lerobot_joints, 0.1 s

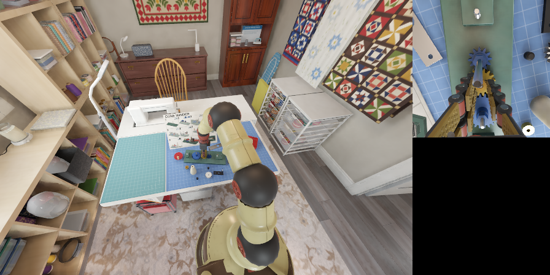R joints -2 31 36 80 0 32 112, 633 21 63, 0 0 -100, -94 34 0, 17. Torso joints 255. Camera 54 170 988, 61 -18 -77, -28 -96 0
{"j1.pos": -2.0, "j2.pos": 31.4, "j3.pos": 36.1, "j4.pos": 79.9, "j5.pos": 0.0, "j6.pos": 32.2, "j7.pos": 111.5, "grip.pos": 13, "t1.pos": 255.0}

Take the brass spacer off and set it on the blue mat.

{"j1.pos": -2.1, "j2.pos": 29.4, "j3.pos": 35.9, "j4.pos": 81.3, "j5.pos": 0.1, "j6.pos": 33.1, "j7.pos": 111.7, "grip.pos": 7, "t1.pos": 255.0}
